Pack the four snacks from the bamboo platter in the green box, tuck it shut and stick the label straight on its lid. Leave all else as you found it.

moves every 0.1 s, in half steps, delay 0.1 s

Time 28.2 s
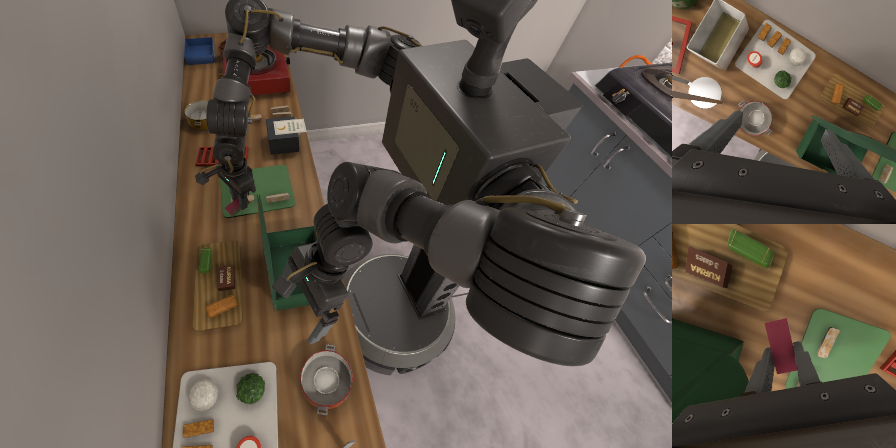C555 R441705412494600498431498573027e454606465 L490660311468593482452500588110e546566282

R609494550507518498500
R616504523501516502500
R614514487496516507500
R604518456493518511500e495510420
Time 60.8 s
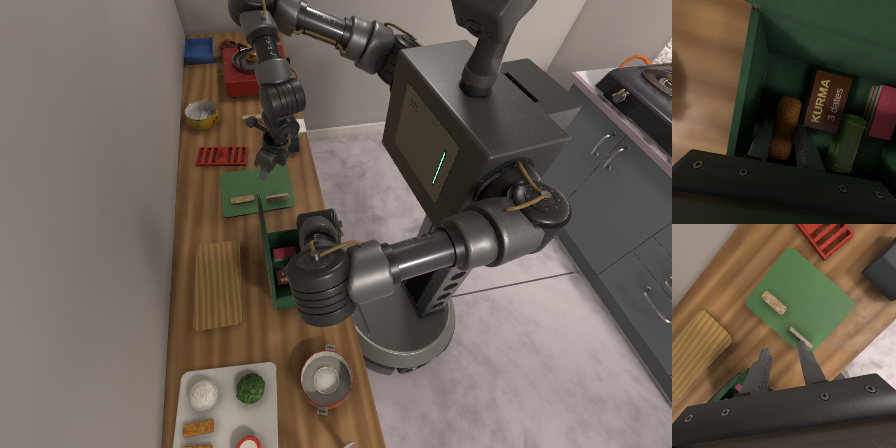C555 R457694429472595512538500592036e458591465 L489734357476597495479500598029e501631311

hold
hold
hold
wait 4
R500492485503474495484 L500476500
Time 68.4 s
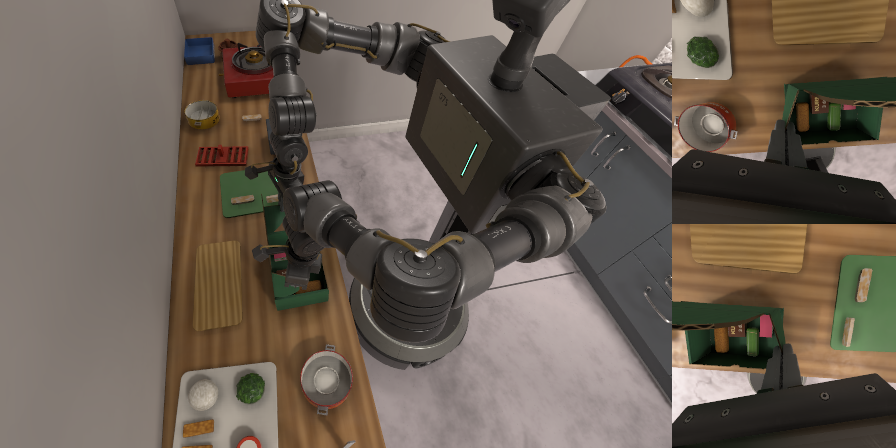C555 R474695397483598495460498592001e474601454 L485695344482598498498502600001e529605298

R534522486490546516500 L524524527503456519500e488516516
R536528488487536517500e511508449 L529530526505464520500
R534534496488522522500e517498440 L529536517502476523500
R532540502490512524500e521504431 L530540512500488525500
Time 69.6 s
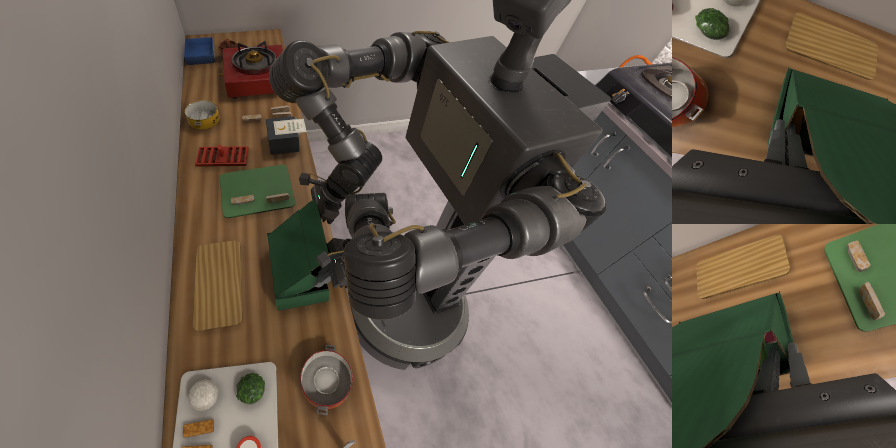C555 R486710396447584488482503598014e485608420 L496710350446583489475496597001e521616309

R519480507e516476484
R530462514e524452479
R523448533498498493500e502438523
R503444546496496484500
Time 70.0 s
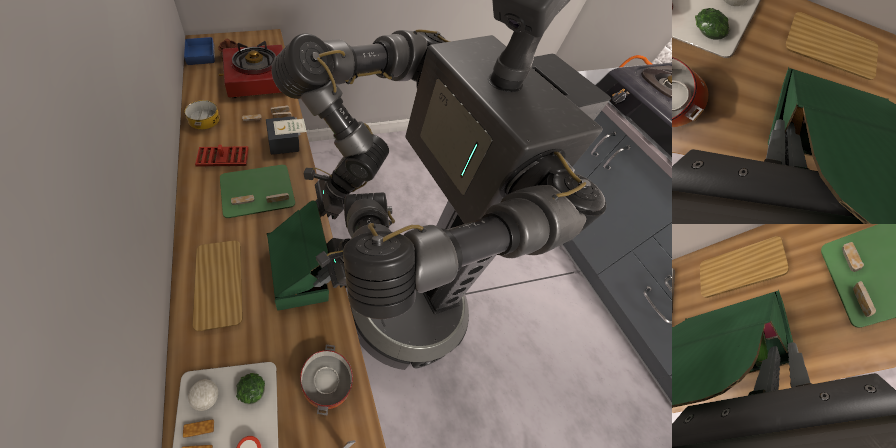C555 R490704399448584487482504598014e488600419 L496710350446584489475496597001e521616309

R475448543494494474500
R456454528492492465500
R443460506488490456500
R437462488484488449500
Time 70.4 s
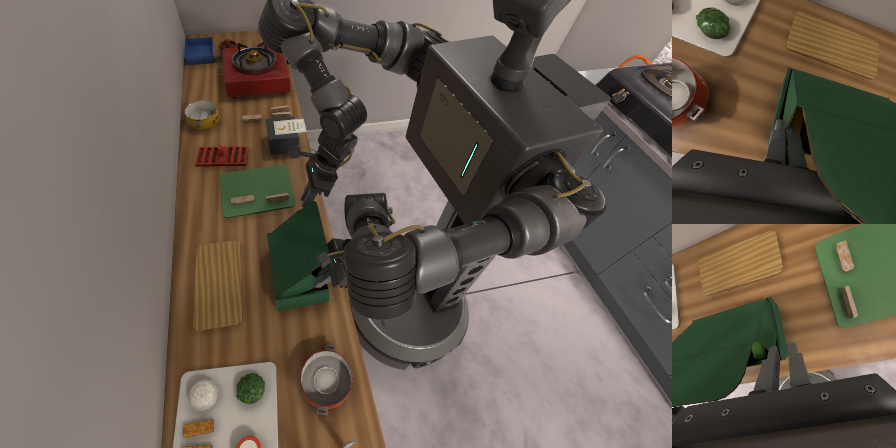C555 R484695405468593481479513597014e476593456 L496710350446584489475496597001e522616309

R445472466482486448500
R462490447483486452500
R482510434487490460500e488542499
R495522429491492463500e489540470
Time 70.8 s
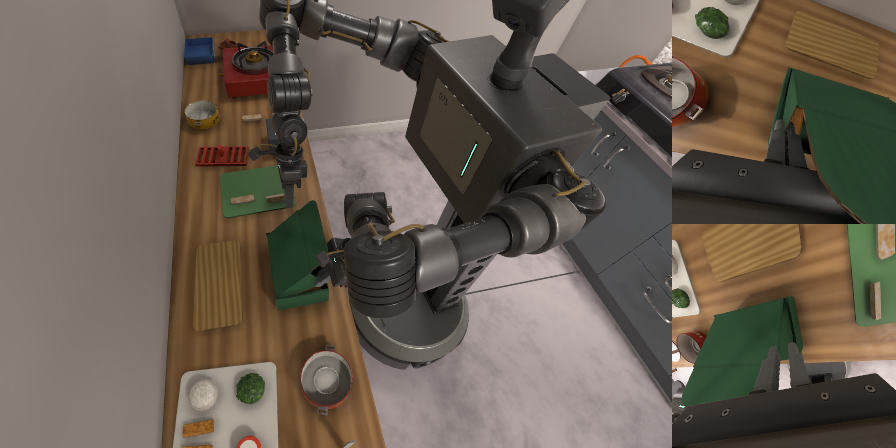C555 R476692398498595470478529593014e473599474 L496710350447584489475496597001e522616309

R505526439493494471500
R512526462494496482500
R511518482496498491500
hold
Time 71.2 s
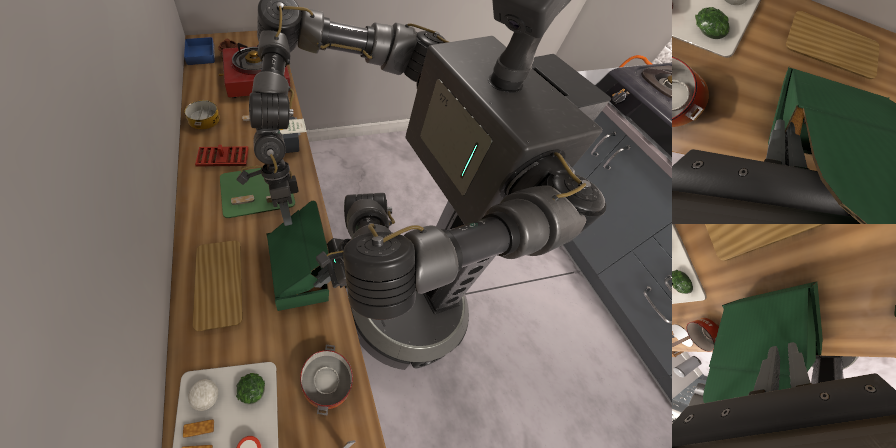C555 R477696387516593467480536591014e471606468 L496710350447584489475496597001e521616309

hold
hold
L500500500500500500513
R500500500
hold
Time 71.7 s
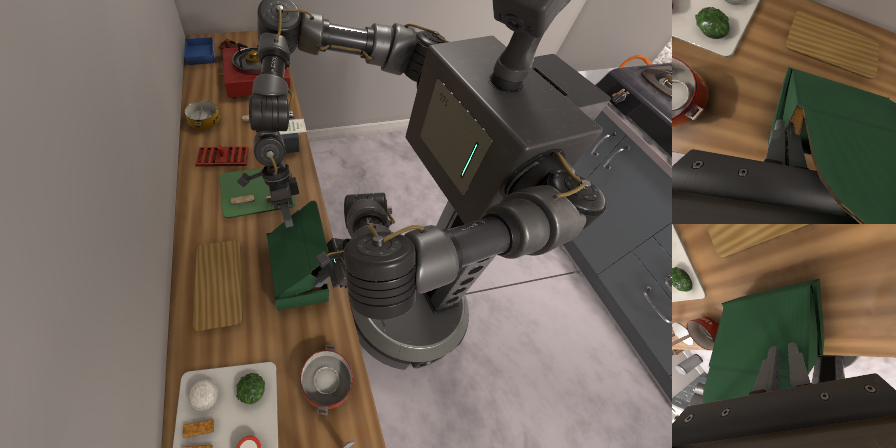C555 R477697387517592466480537591014e471608468 L496710350447584489475496597001e522616309

hold
L506494501
L524474502e494462525
L539452493500498498500e500424527
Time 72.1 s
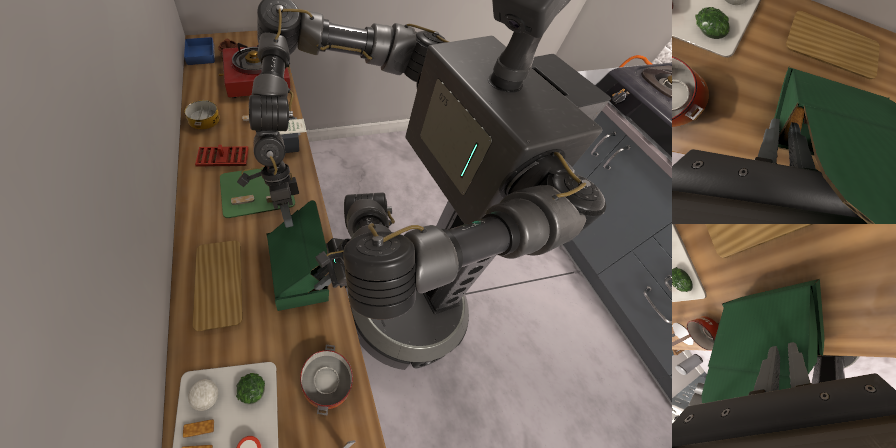C555 R477697387517592466480537591014e471608468 L496710350447584489475496597014e521616309

L534436463501490496500e522406487
R504502501 L518430435505478489540
R508512502 L503432420509462482540
R510522500500498500500 L496438433513448474540
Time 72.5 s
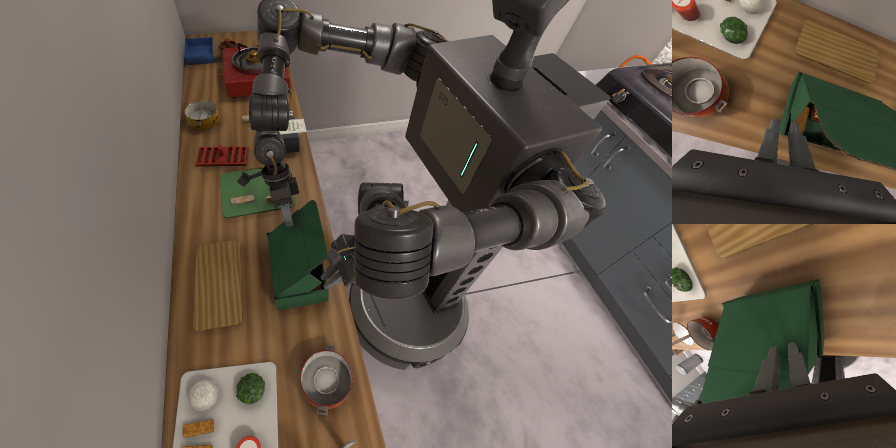C555 R477697387517592466480537591014e471608468 L503697342452586486465496594025e529597303

R512528503 L493456478514438470540
R509526504 L490470524512434468540
L491478551510434468539
R499508504 L493482560513434466500e473484567
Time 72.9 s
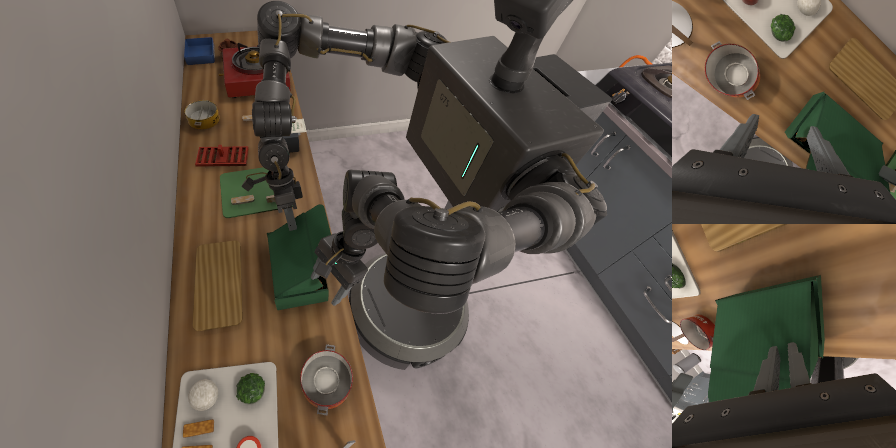C555 R479701387517592466480537591013e470611468 L501690337473594480434497575076e531590304

L495488561513434466500e474484570
L497496563515434465500e474500562
L498506567517436465500
L499516568519438466500
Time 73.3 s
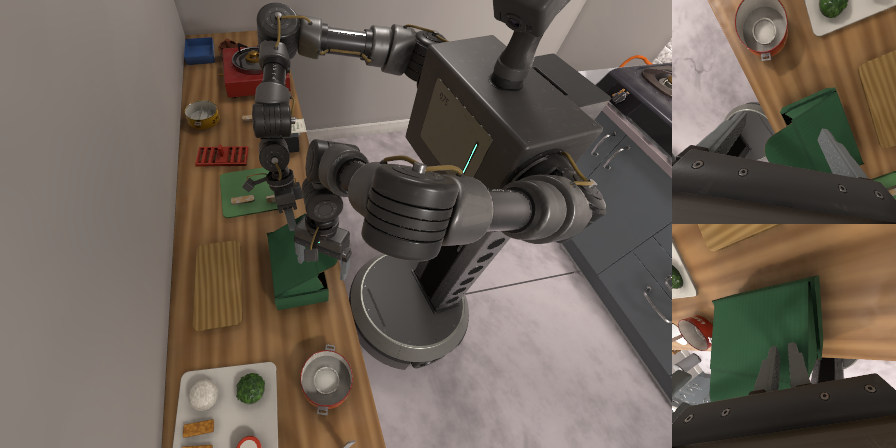C555 R479702388517592466480537591014e470612468 L500687350505599484408511538100e526588317

L498528567518436468500
R494496499 L496536567518436469500
R478486497 L494540566517442473500
R457484491500498502540 L494536558516452479500
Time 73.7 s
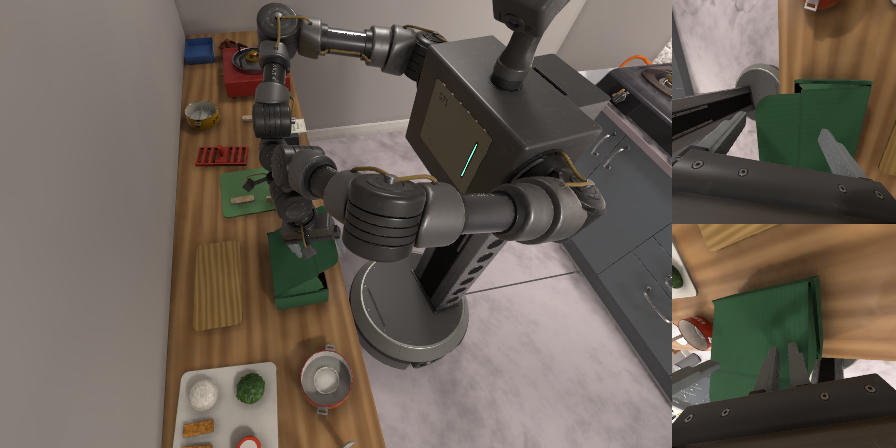C555 R479702388518592466480537591014e470611468 L499692363531595504405531498100e520600321

R437500480501492504540 L495522536509472490500
R428526467503486505540 L499508514503490497500
R426550457503484505536
R435566449501486502500
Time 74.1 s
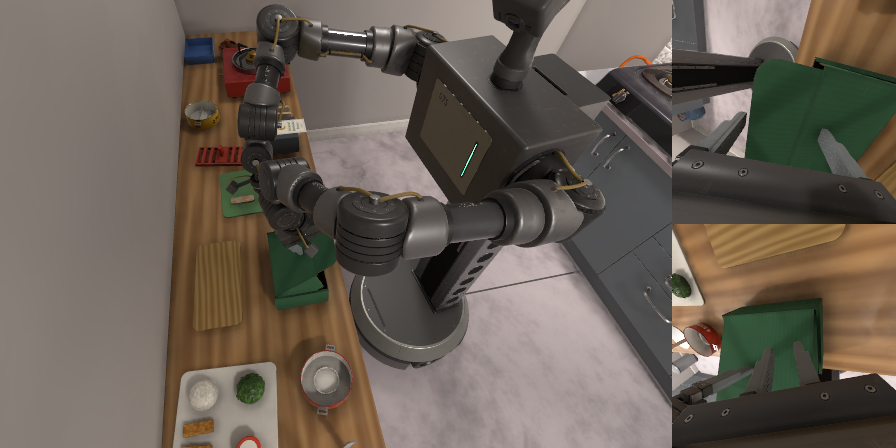C555 R468702384517593467475536590035e470612462 L498696371537591517411540480100e518609322

R452578445503492497500
R477578445504502491500
R500572451506512485500
R514556462506516485500
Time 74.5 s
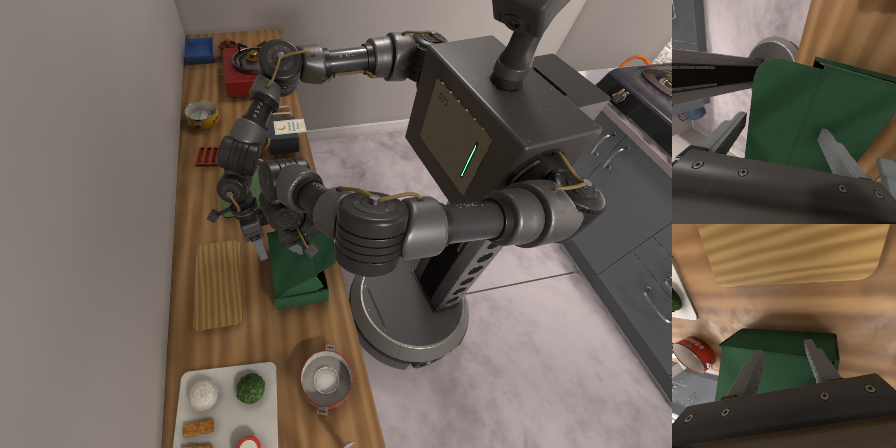C555 R458716374522593471470535589056e473623444 L498696371537591517411540480100e518609322

R511532480504512491500
R506512493
hold
hold
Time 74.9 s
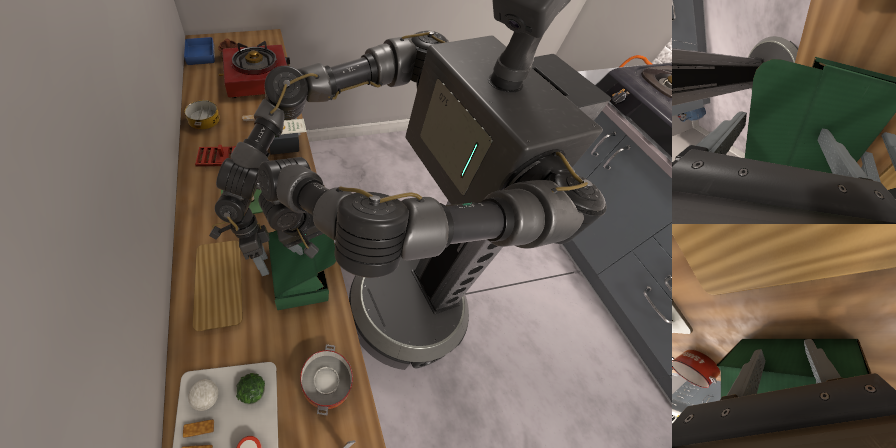C555 R460724369526592472480534592056e476631436 L498696371537591518410540480100e518609322

R508498502 L497504497502502490500
R516498504500502500500 L493508494504502484500
L495514497500502498500
R505500503 L498516500495500519500
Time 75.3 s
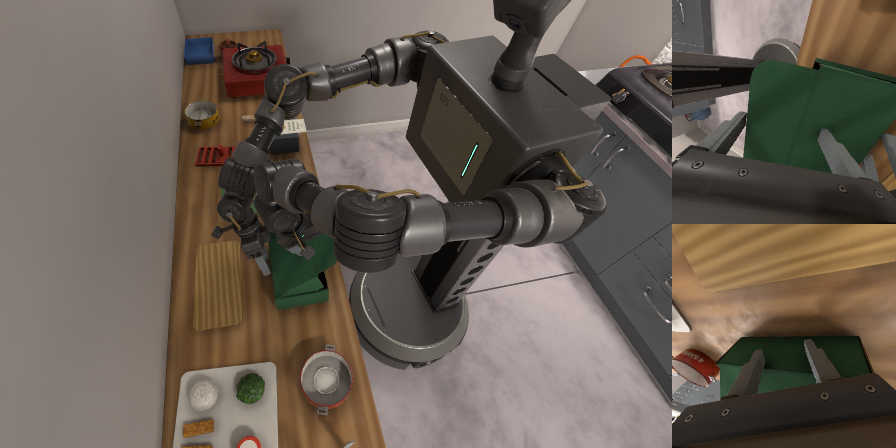C555 R461724369526592472480534592056e476630437 L498697371542589518412545482100e517610325

L502518500493500535500
L500518500494498540500
L498518500494498540500
L494520499494500540500e512496468
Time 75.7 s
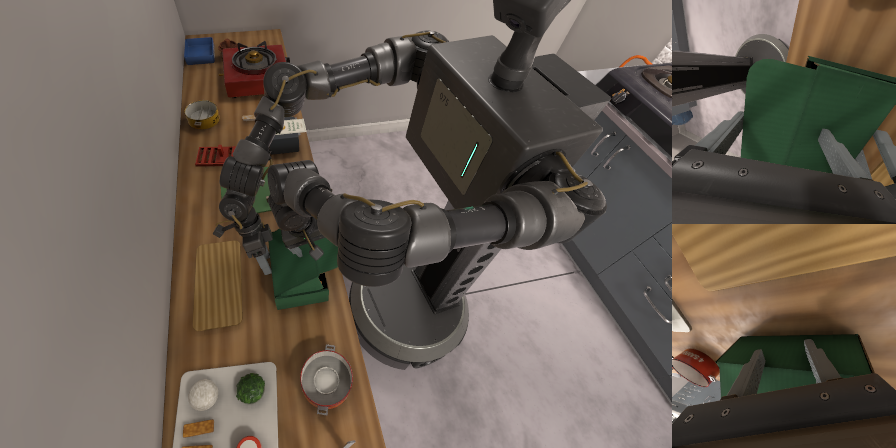C555 R461724369525592471481534592056e475630438 L498701371523596515405525480102e520611316

L490522498492500541500e509492480
L486522497492500541500e505500489
L483526496492500539500e501508494
L476528496493500537500
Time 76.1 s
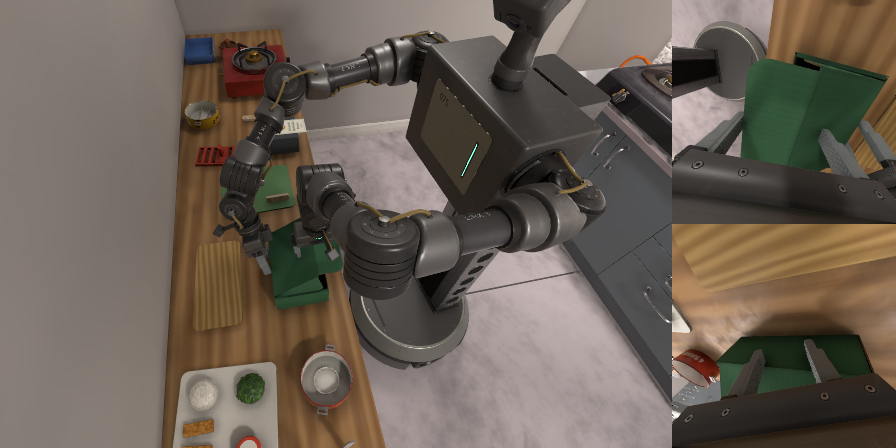C555 R461724369525592471481534592056e475630438 L498704371500600510402502480102e521610313

L470532495494500532500
L463534493496500526500
L459536492
L459536492
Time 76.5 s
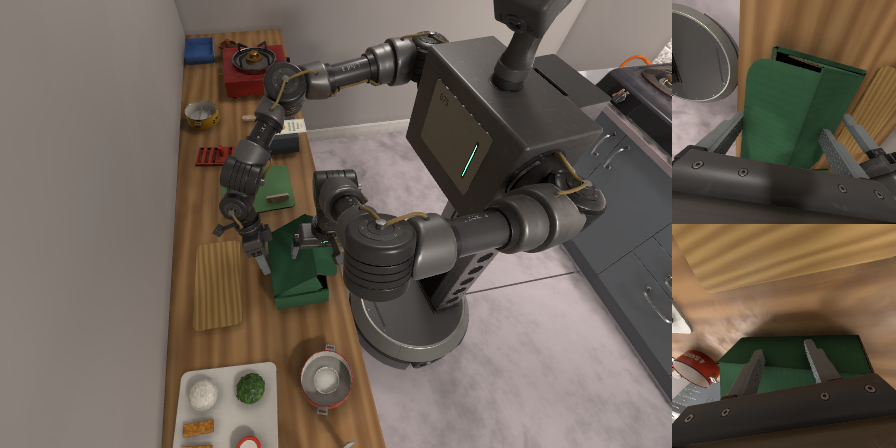C555 R461723369525592471482534592056e475630438 L493709370478597505404479480102e520613314

L459534492502498492500
L463530493504500484500
L479522495506500477500
L495516497509500471500
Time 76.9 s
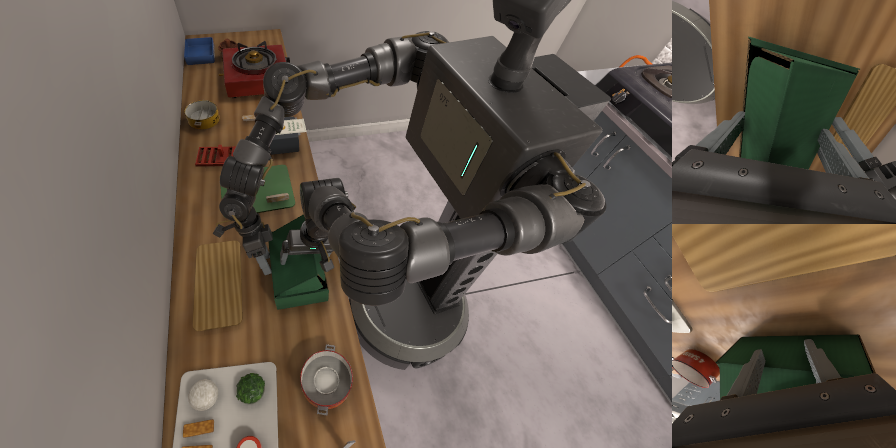C555 R461724369525592471481534592056e475630438 L485715368481598506404482480100e519618315

L504512499507498473500
L508510500505500479500
L510510500504500484500
L510510500503500488500
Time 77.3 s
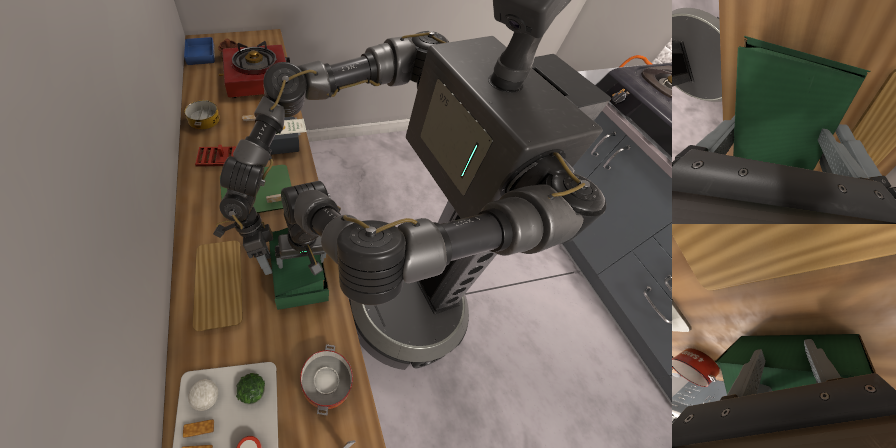C555 R462724369526592471481534592056e475630438 L485716368495599509402497480102e519619315

L508510500502500490500
hold
hold
R492484500 L514496501
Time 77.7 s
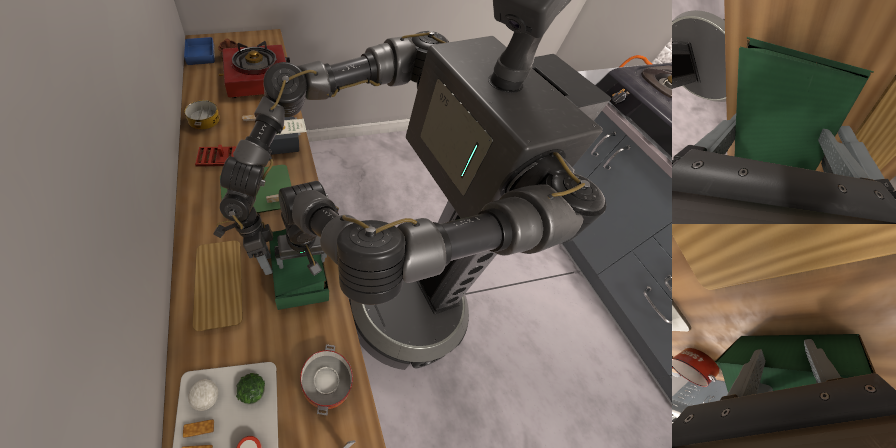C555 R462724369526592471481534592056e475630438 L486716368496599510402498480102e519619315

R483466504498500500470 L522476503
R478446515494504500500 L520450503e505458495
R482440532490508500500 L514430503501500496460
R478446563482516500500e472468621 L511442507500500498460
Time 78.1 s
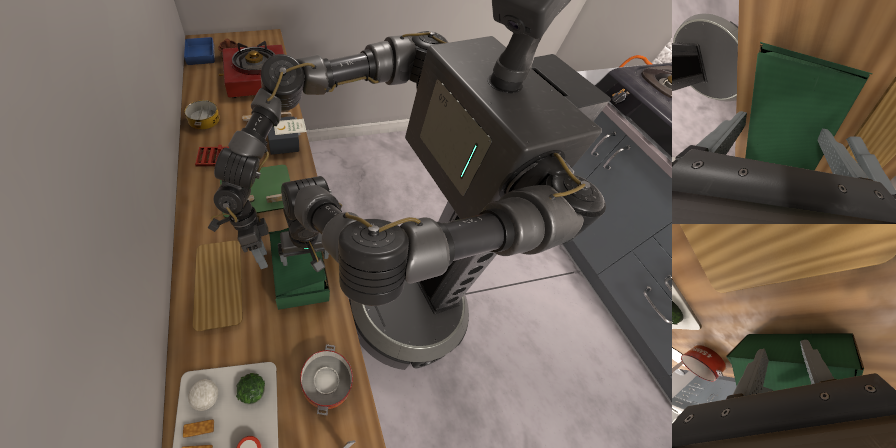C555 R458715372525591468483537591032e473625445 L489707368499599511402501480097e520613314

R470462587473522500500 L514472510502500500460
R464476602469526500500 L512492509502500500460
R462482604467528502500 L510496511504500501460
R464486604468530502500 L512496509503500503460
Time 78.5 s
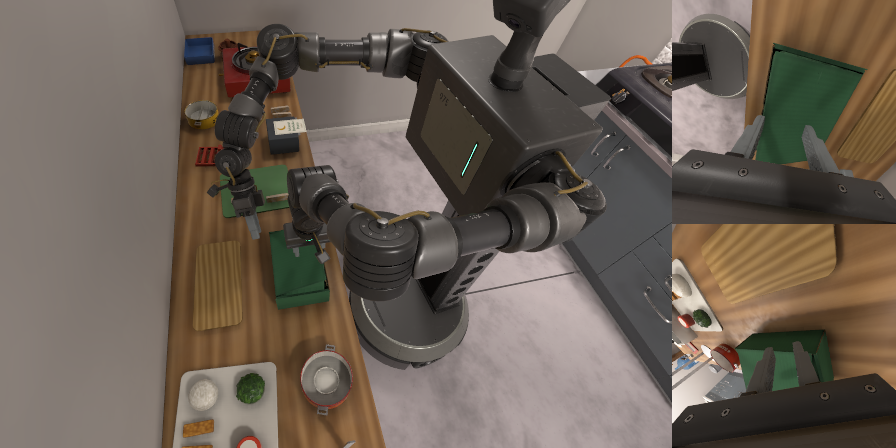C555 R453709388519585450495552585026e469624469 L491704370499599512402501480046e520611313

R464488604470532503500 L515500508503500503461
R464488604470534503500 L511524505
R461488606470538503500e552530639 L504550501
R459490607468540502500e562530631 L500564500
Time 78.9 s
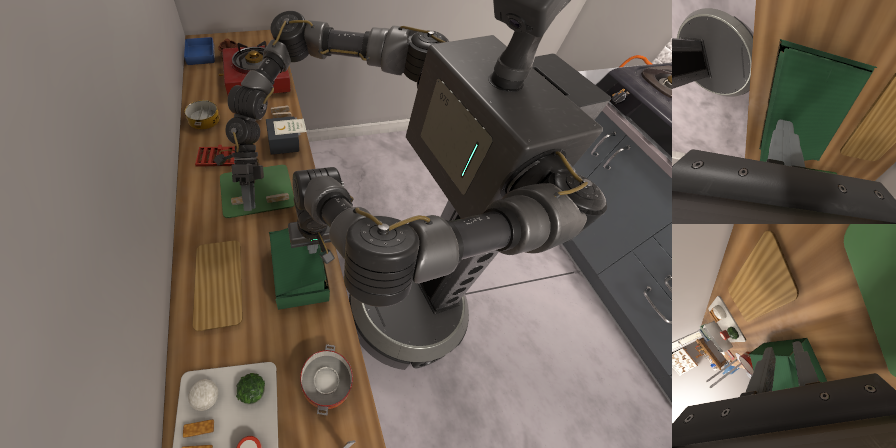C555 R446707408503572431512568572026e475630501 L493706371497599514402500480000e521612312

R457490607466542504500e572534623 L498560500
R457490605464542505500e574538607 L500548500
R453486604462542505500e572534590 L500534498
R455488598464538503500 L500518498
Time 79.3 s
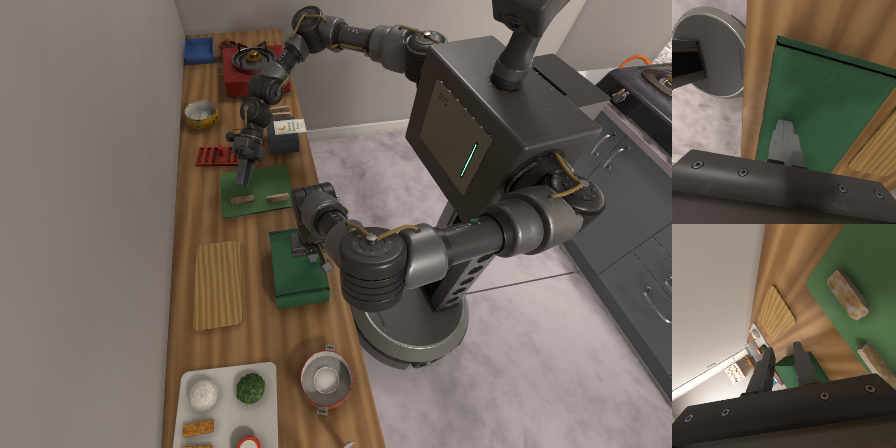C555 R437704430480554419527583549026e488636526 L493717371497599513402500480000e520620313

R460490587468532504500 L500504498
R477494552481518503500 L501480496500498500500
R491498520 L501458488500496500500
L502454457501492502500
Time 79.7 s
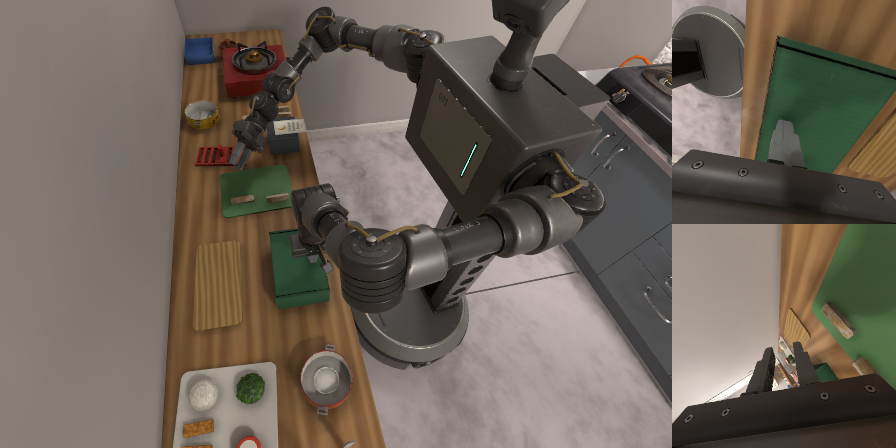C555 R430703444464539415532591527026e498641537 L493715371497599513402500479000e520619312

L505464423501488502500
L507470397501486502500e549470411
L509470391503488503500
L509468389503488503500
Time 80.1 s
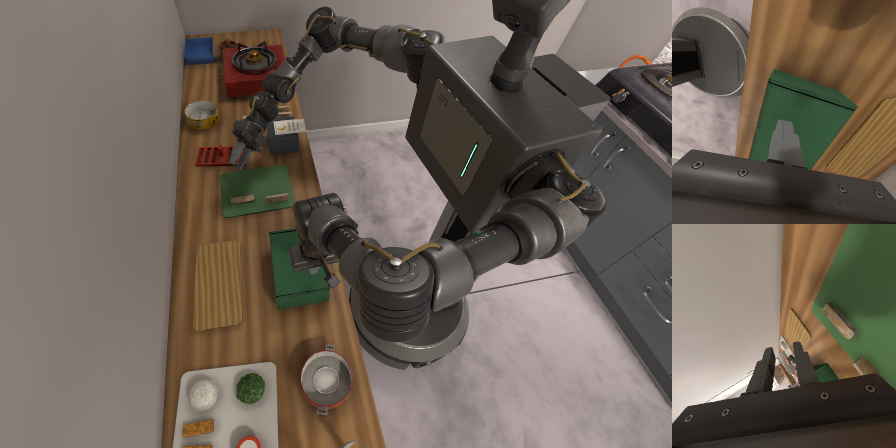C555 R430703444464539415532591527026e498642537 L494708356494599514404498471000e526615301

L509468389504488501500
L510468387504488501500
L512468387504488501500e574478428
L511468389506488501500e577482433
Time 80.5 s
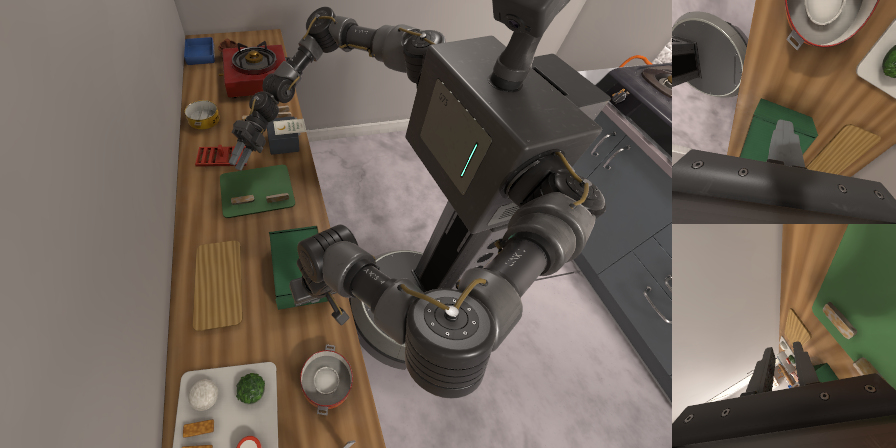C555 R430703444464539415532591528026e498641537 L496701331491598517407498463000e543610280

R500498500 L509468389508484500500e577486439
L509470389508480500500e578492443
L509470389508476502500e576492451
R500500500 L509470389506474501500e572490458
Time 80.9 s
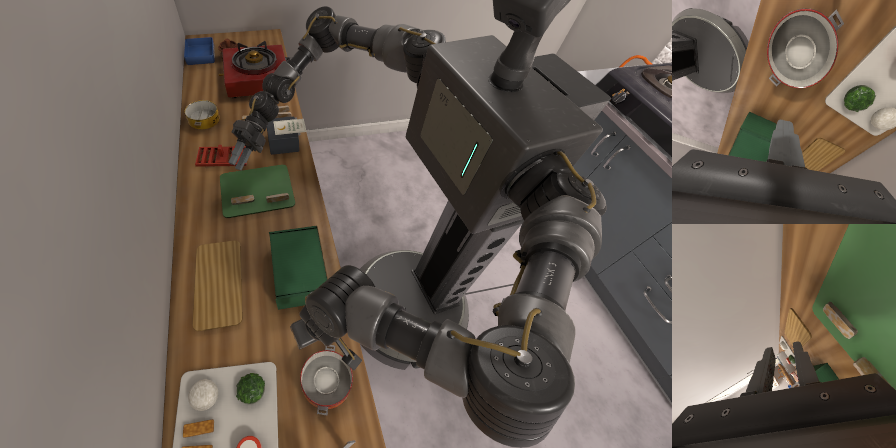C555 R430703444464539415532590528026e498641537 L498696311489597521412500453000e555608271

L507470390506474501500
L504472402503476503500
L503478422501480502500
L503488455
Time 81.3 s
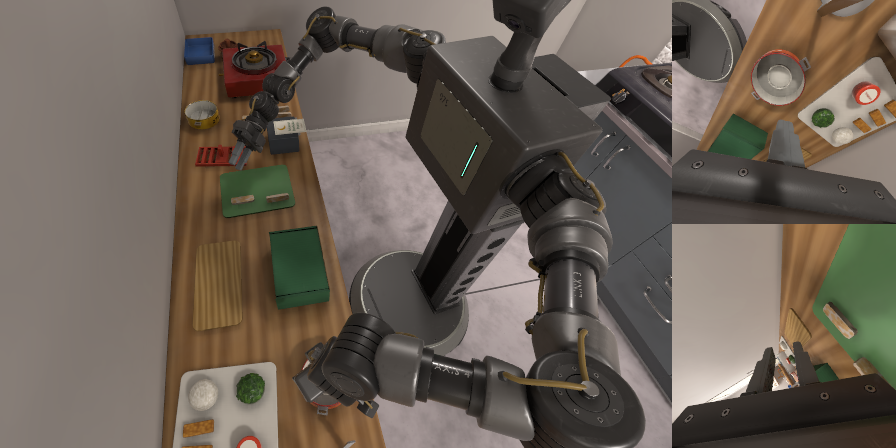C555 R430703444464539415532590528026e498641537 L499690291483596522421500439000e568607263

L500496482
hold
hold
hold
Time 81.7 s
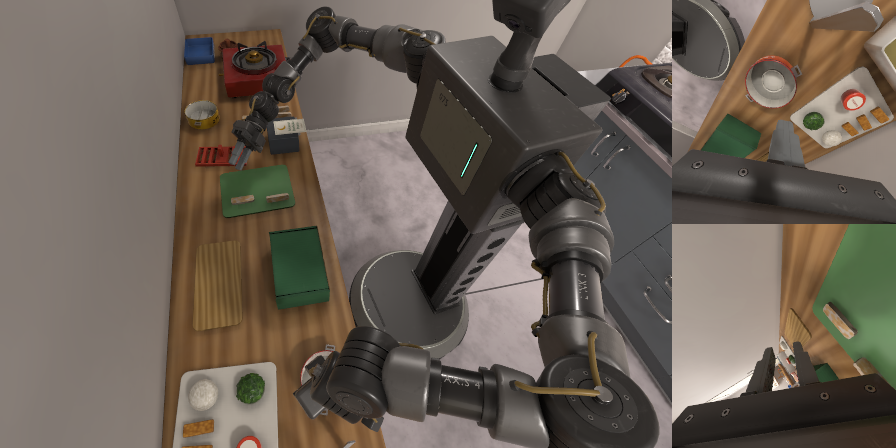C555 R430703444464539415532591528026e498641537 L499689287483596521423500436000e571607262

B499500496
B495500486
B489500471
R502498507498502500500 L501496504 B484501456
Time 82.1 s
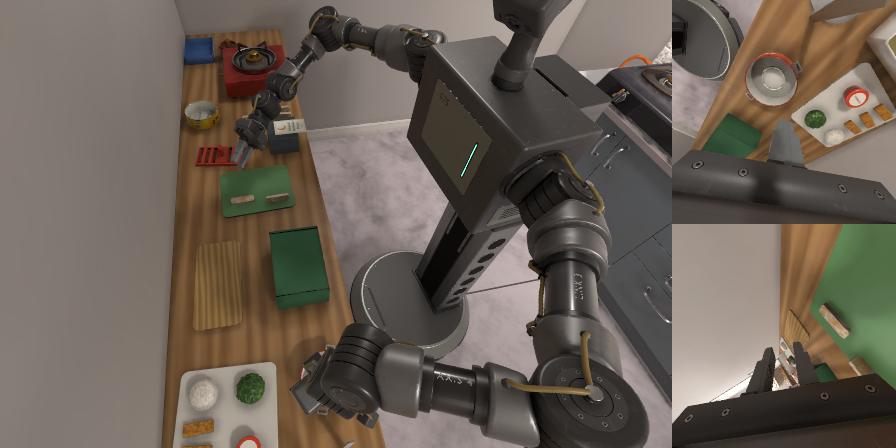C555 R432703448462539416533590527026e501641539 L497690289483596522421500438000e569607263

L502494507 B480501444
L500496506 B477501435
R501500502 B475502432
B474502428
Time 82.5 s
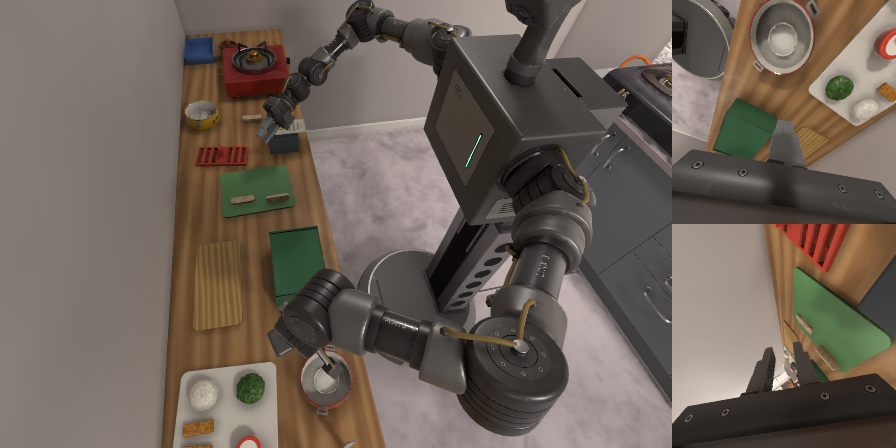C555 R449703481447538424538591519026e530641556 L486689313487596524412500453000e553607273

L500500500 B475502431
R502498499 B476502435
B479501444
L501500496 B483501454
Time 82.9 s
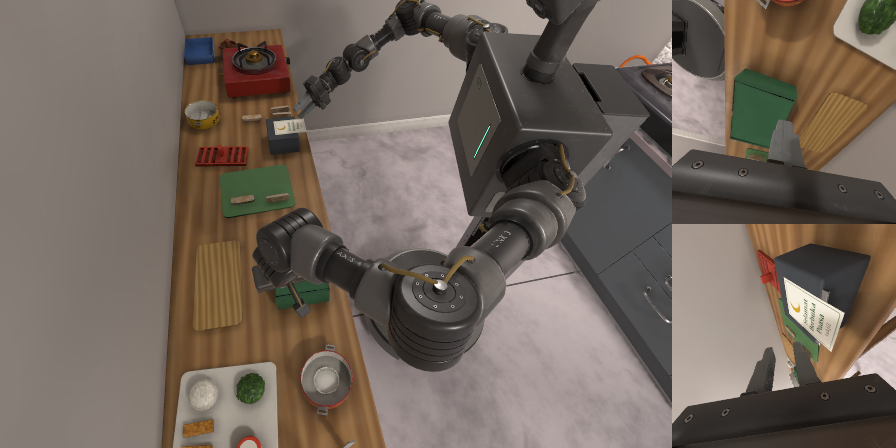C555 R477703514432538437541591511026e572642570 L477689343493596526404500472000e534607289

R497500495 B488501467
B493500480
R495502495
L499502496
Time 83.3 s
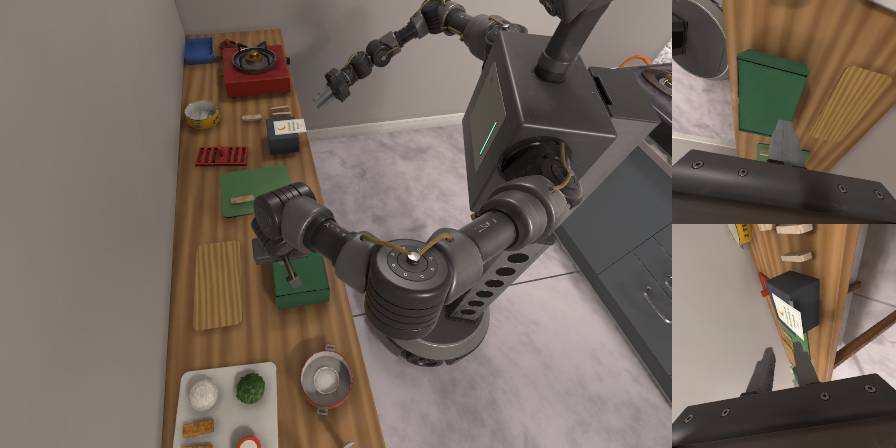C555 R491702525427538443541591508026e595642574 L477689354495596527402500481000e527607298

R497500497 L499502496
hold
hold
hold
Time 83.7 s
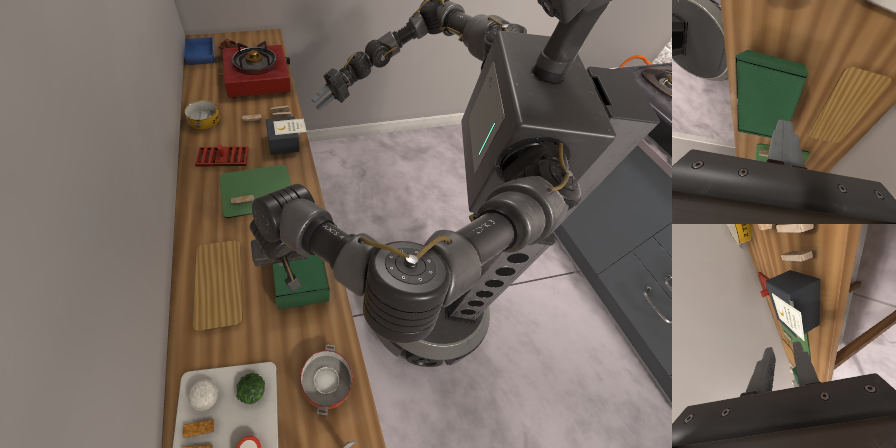C555 R490702525427538443542591508026e594642574 L476689354495596527402500481000e527607298

hold
hold
hold
hold
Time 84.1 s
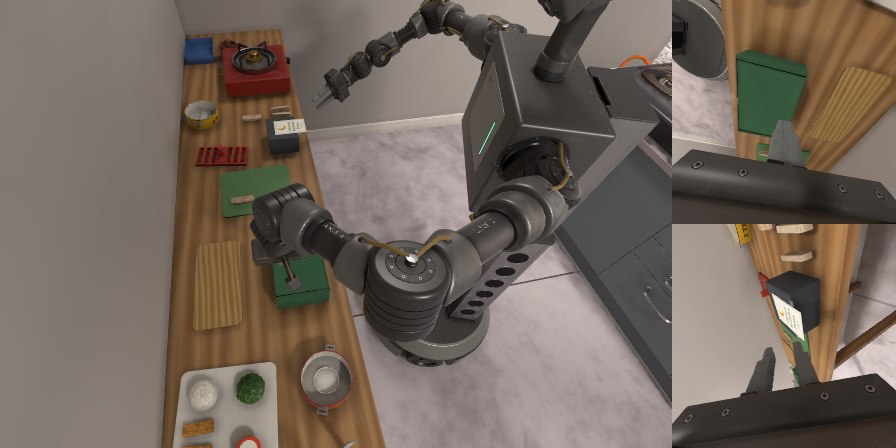C555 R490703525427538443542591508026e594642574 L476689354495596527402500481000e527607298

R498526485
R493552471500498500500
R489568462
R484562463500498500500
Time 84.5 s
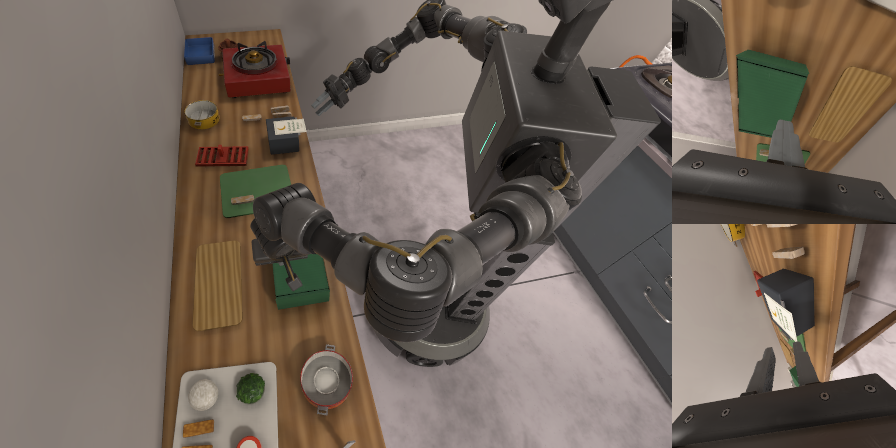C555 R489711521428538442542591508026e590647572 L476689354495596527402500481000e527607298

R479548470
R470530478
R463512484
R462502488
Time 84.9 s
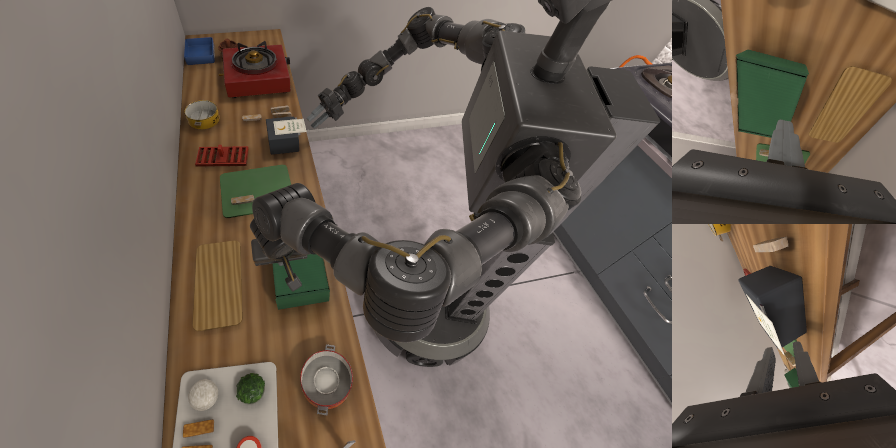C555 R484718516428538442542591508026e585652568 L476689354495596527402500481000e527607298

R467498494
R474496496
R484496498
hold
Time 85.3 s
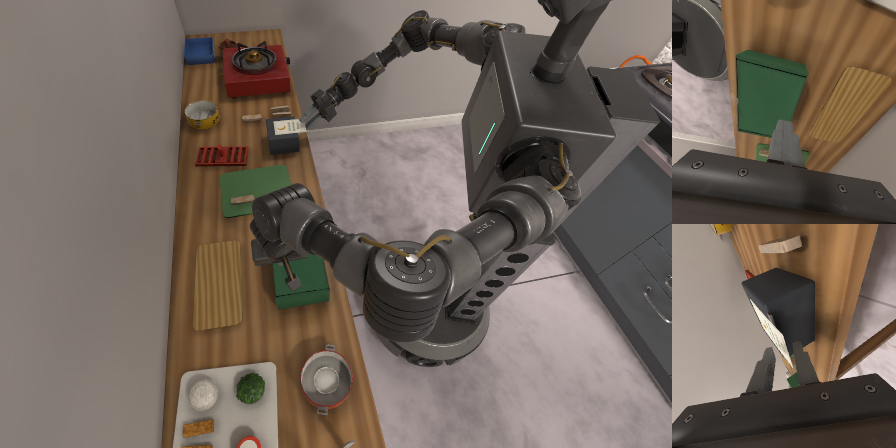C555 R478717514428538442542591508026e580653565 L476689354495596527402500481000e527607298

hold
R500498500500500500494
hold
hold
R502500500500500500494
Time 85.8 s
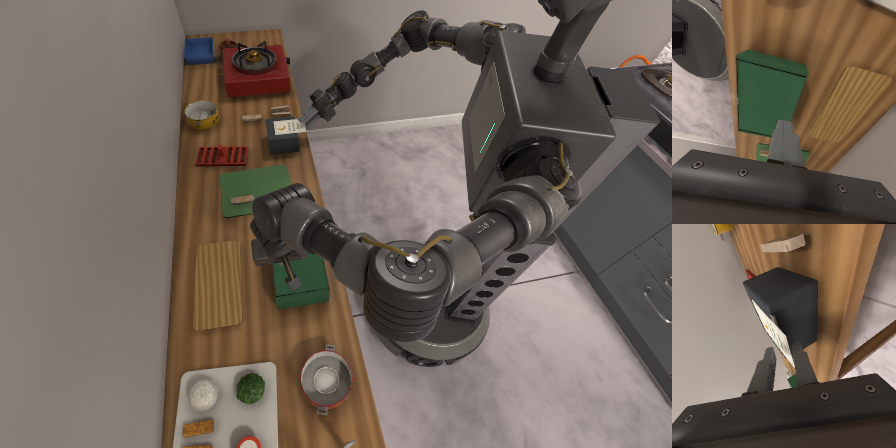C555 R478717514428538442542591508020e579653565 L476689354495596527402500481000e527607298

hold
R500500500500500500495
hold
R500500500500500500497
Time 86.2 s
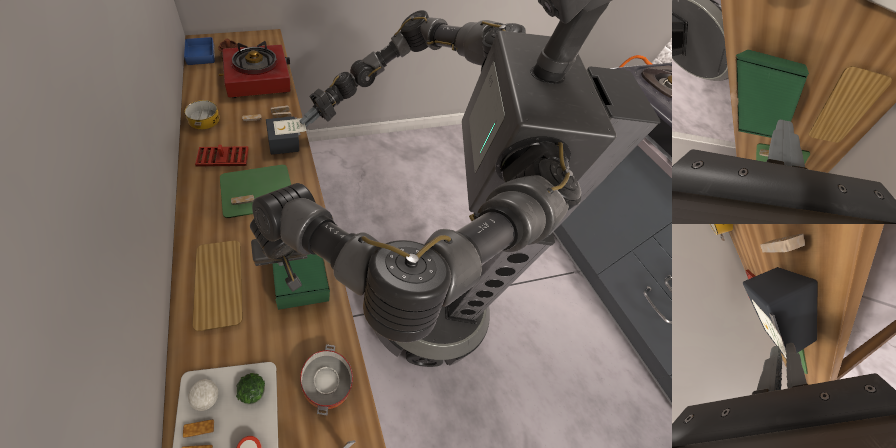C555 R478717514428538442542591508008e579653565 L476689354495596527402500481000e527607298

hold
R502504500500500500497
R502506500
hold
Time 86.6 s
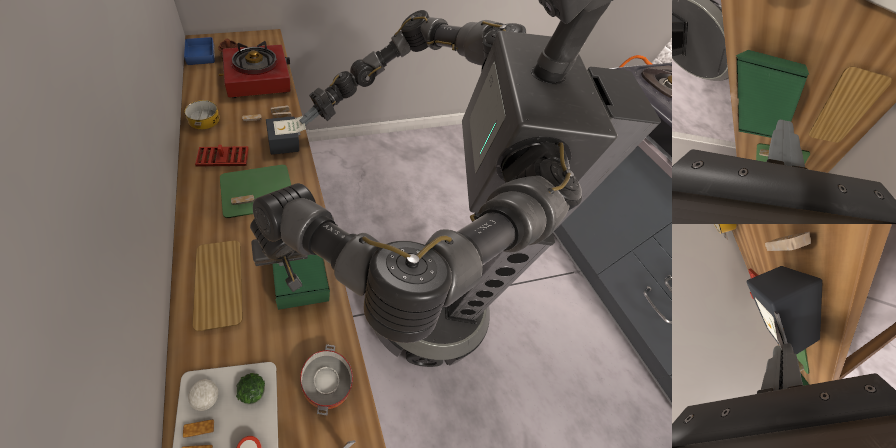C555 R477715514428537442540591508000e579653565 L476689354495596527402500481000e527607298

hold
hold
R506502501
R510490502
